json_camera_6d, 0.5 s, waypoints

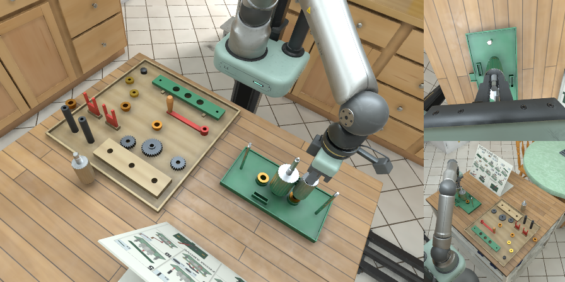R 240 83 670, -10 58 81, -57 63 -53, 14. Base. Camera 718, 10 -58 -81
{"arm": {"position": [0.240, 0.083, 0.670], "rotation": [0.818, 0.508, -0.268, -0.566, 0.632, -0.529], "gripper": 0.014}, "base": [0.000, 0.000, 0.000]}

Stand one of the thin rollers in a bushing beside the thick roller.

{"arm": {"position": [0.237, 0.086, 0.677], "rotation": [0.817, 0.515, -0.258, -0.566, 0.632, -0.529], "gripper": 0.000}, "base": [0.000, 0.001, 0.000]}
